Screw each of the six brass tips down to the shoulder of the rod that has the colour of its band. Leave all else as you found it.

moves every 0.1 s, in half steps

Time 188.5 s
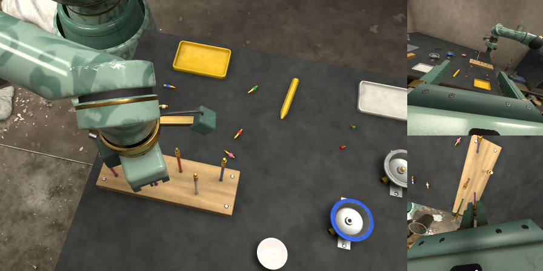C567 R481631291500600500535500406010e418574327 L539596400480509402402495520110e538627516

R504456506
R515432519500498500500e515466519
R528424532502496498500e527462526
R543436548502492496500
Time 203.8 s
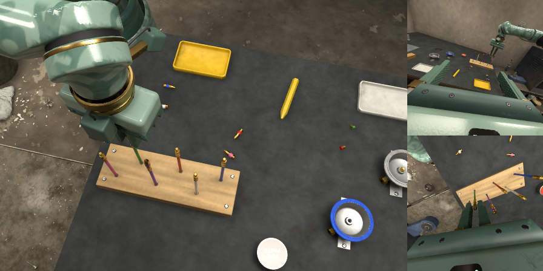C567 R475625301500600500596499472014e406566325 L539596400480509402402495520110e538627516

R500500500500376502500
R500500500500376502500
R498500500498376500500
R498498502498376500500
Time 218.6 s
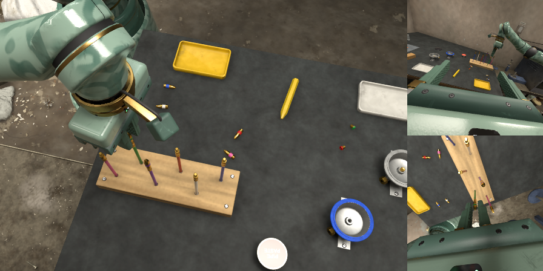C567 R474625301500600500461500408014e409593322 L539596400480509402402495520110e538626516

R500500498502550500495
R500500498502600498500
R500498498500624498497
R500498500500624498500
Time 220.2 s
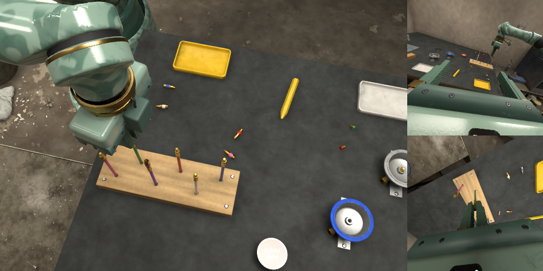C567 R475626301500600500549500587007e406569324 L539596400480509402402495520110e538626516

R500498498500624500500
R500498498500624500500
R500498498500624498500e502486506
R500498498500624498500e500494502
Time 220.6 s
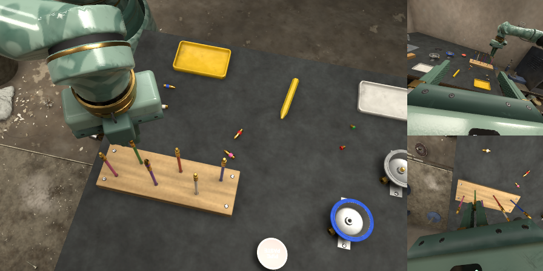C567 R475626301499600500599501516007e407565326 L539596400480509402402495520110e538626516

R498498498500622500500e500498500
R498498498500624500500
R500498498500624500500
R500498498498616498500
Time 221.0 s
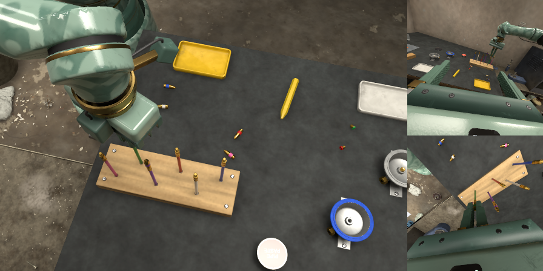C567 R475626301499600501575501434007e408562327 L539596400480509402402495520110e538626516

R500498498498576498500
hold
R498498498500504500500
hold
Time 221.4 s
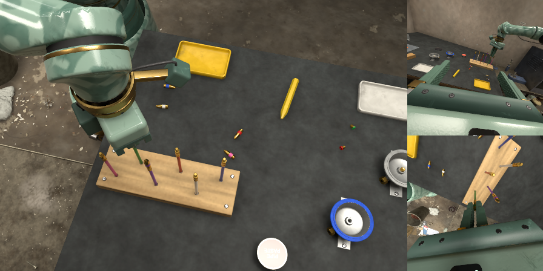C567 R475626301500600501548501412007e408560328 L539596400480509402402495520110e538626516

hold
R498498498498448500507
R498498498498398500500
R498498498498374502500
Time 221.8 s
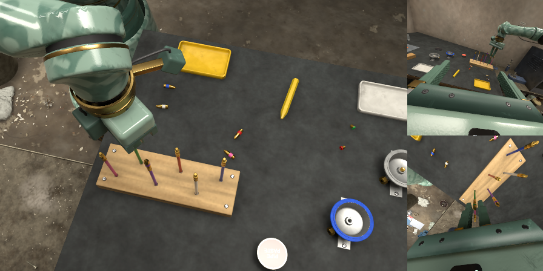C567 R474625301500600500575500434014e407562327 L539596400480509402402495520110e538626516

R500500502500376502500
R502500502500376502500
R500500500500376500500
R498500500498376500500
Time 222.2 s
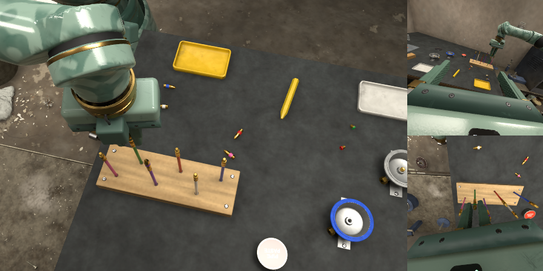C567 R475626300500600500599500517014e406570324 L539596400480509402402495520110e538626516

R498500502498376500500
R500500502498378502500e500524494
R500500502500376502500
R500498502500376502500
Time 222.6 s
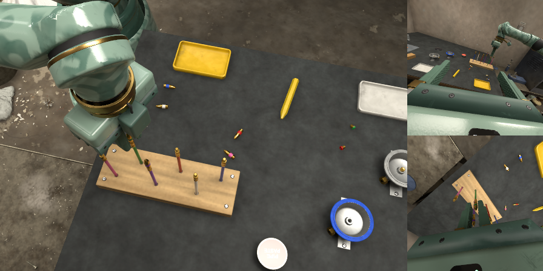C567 R475626301500600500548500588014e405576322 L539596400480509402402495520110e538626516

R500500500500376500500
R500500500498376500500
R500500500498376500500
R500498502498376502500
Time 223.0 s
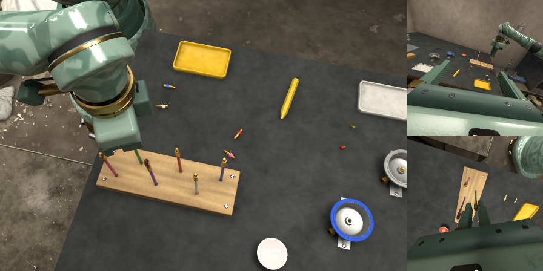C567 R475626300501600500462500592014e406582321 L539596400480509402402495520110e538626516

R500500502498376502500
R500500502498376500500
R498500500500378500500
R498498500500378502500
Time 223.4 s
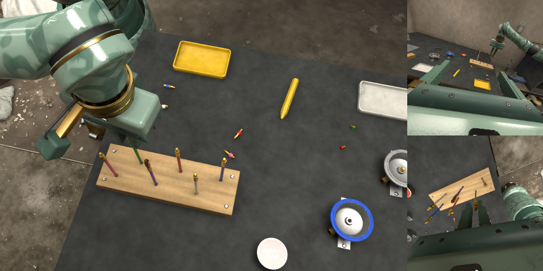C567 R475626301501600500404501528014e407589321 L539596400480509402402495520110e538626516

R500498502498378502500
R500500502498376500500
R498500502498376500500e506518500
R498500500498378500500e502506500
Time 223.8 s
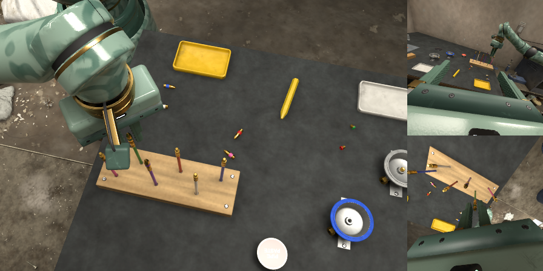C567 R475626301500600500412501452014e409594322 L539596400480509402402495520110e538626516

R500498500500384500500e502498500
R500498502500426500500
R500498502500470500500
hold
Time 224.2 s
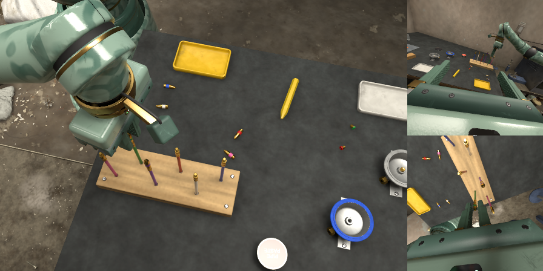C567 R475626301500600501460501408014e409594322 L539596400480509402402495520110e538626516

hold
R498498500498552500495
R498498500498600500500
R498498500500622500497
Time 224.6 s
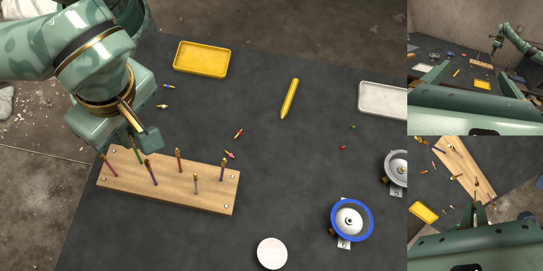C567 R475626301500600500432500427008e408591321 L539596400480509402402495520110e538626516

R498498500502624500500
R498498500500624500500
R498498500500624500500
R498498500500624498500
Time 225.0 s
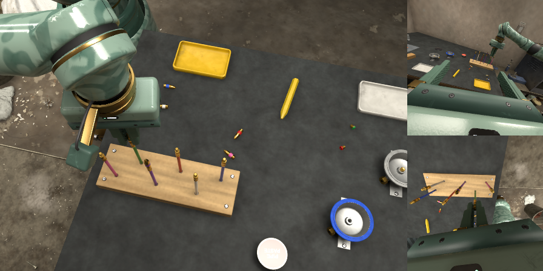C567 R475626301500600500400500496007e406584321 L539596400480509402402495520110e538626516

R498498500502624500500
R498498500502626500500
R498498500500622500500
R498498500500622500500
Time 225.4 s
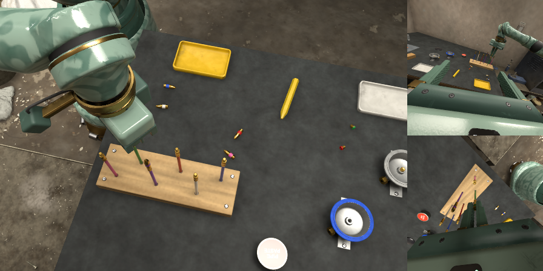C567 R475626301500600500443500582007e405578322 L539596400480509402402495520110e538626516

R498498500500624500500
R498498500502624500500
R498498500502624498500
R498498500500622500500
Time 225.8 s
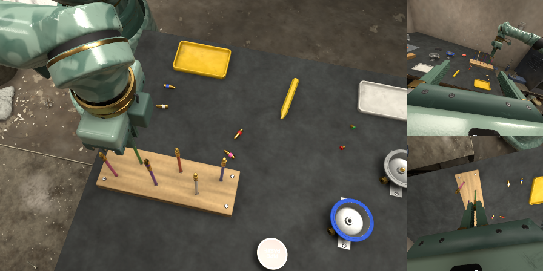C567 R475626301500600501529499596007e405572323 L539596400480509402402495520110e538626516

R498498500500622500500e501464512
R498500500500624500500
R498500500500624500500
R498500498502624500500e504480508
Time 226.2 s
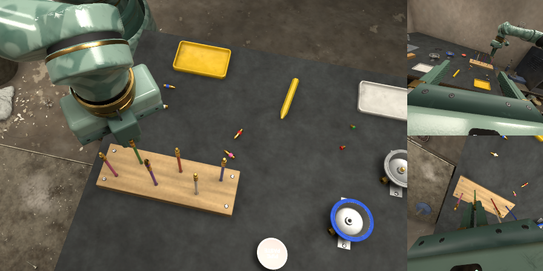C567 R475626301500600500593500537007e406565326 L539596400480509402402495520110e538626516

R498500500502624498500e500492502
R498500500500624498500e498500498
R498500500500622500500
R498500500500624500500
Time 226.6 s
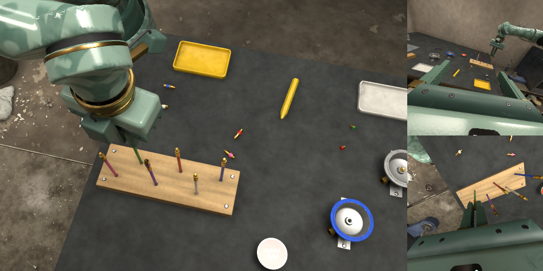C567 R475626301500600500587500451007e407564326 L539596400480509402402495520110e538626516

R498500498500616498500
R498500498500574498500
hold
hold
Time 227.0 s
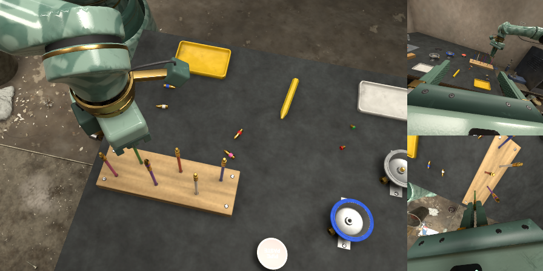C567 R475626301500600500548500412007e408560328 L539596400480509402402495520110e538626516

hold
R498500500498450500507
R498500500498400502500
R498500500500376502500
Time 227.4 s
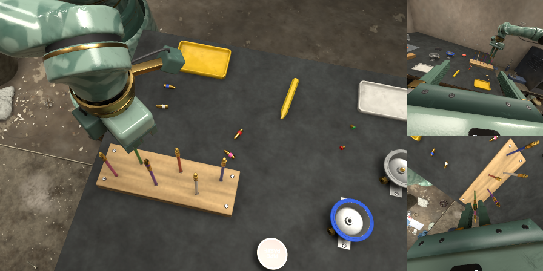C567 R474626301500600500575500433014e407563327 L539596400480509402402495520110e538626516

R500498500500376500500
R500498500498378500500
R500500502498376500500
R500500502500378502500
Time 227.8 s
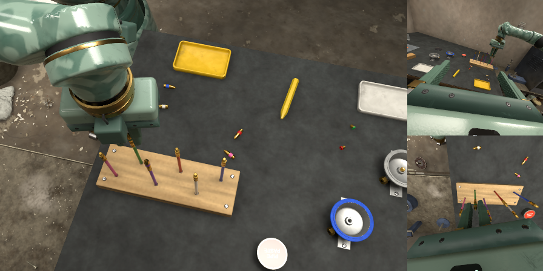C567 R474626301500600500599500517014e405570324 L539596400480509402402495520110e538626516

R500500500500378502500
R500498500498376502500
R498500502498378500500
R498500502500376500500
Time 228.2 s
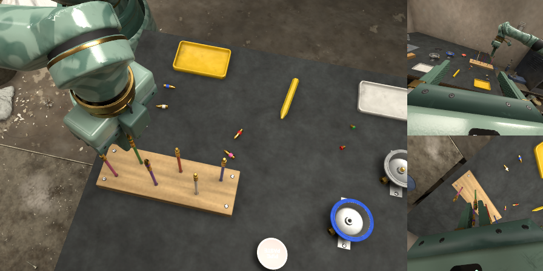C567 R474626301500600500548500588014e405577322 L539596400480509402402495520110e538626516

R500500500500378502500
R500498500498376502500
R500498502498376500500
R498500502498378500500
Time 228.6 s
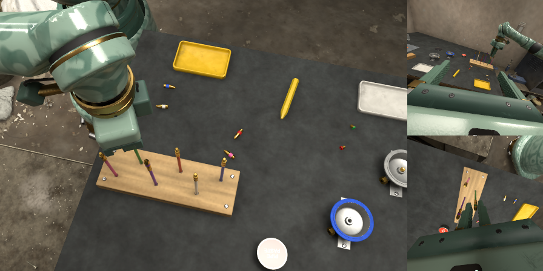C567 R474626301500600500461500592014e406583321 L539596400480509402402495520110e538626516

R498500502498378502500
R500500502500376502500
R500500500500378502500
R500500500498376500500
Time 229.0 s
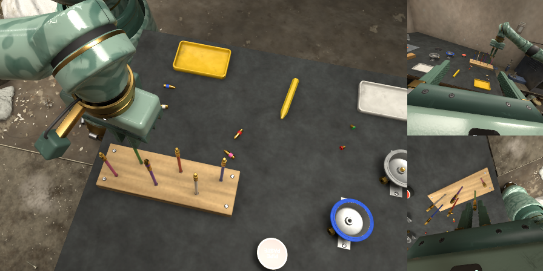C567 R474626301500600500404499528014e408589321 L539596400480509402402495520110e538626516

R500498500498376500500
R500498502498378500500e508520502
R500500502500378500500e502506502
R498500502498378502500e500500500
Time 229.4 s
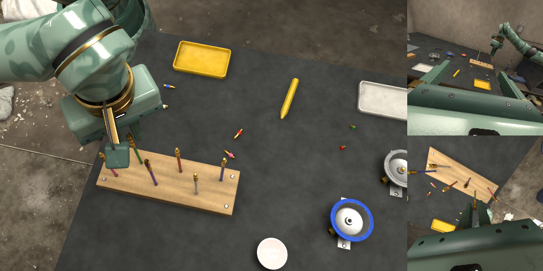C567 R475626301500600500418500443014e409594322 L539596400480509402402495520110e538626516

R498500500498384502500e500500500
R500500500500426500500
R500498500
R498498502500496500500
